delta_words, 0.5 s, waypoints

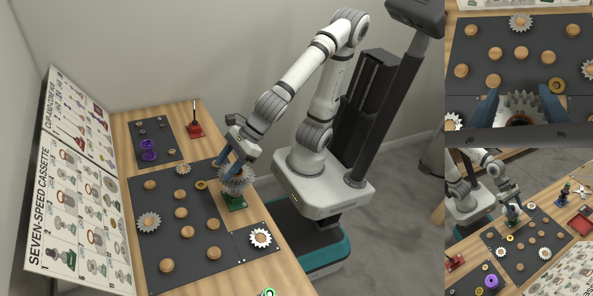R 19 607 602, -54 80 -26, -43 0 90, 54. Camera 762, 2 66 75, 100 -3 0

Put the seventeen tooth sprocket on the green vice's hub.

R left 133 down 33 near 54 cw 5 tipleft 1 open 32
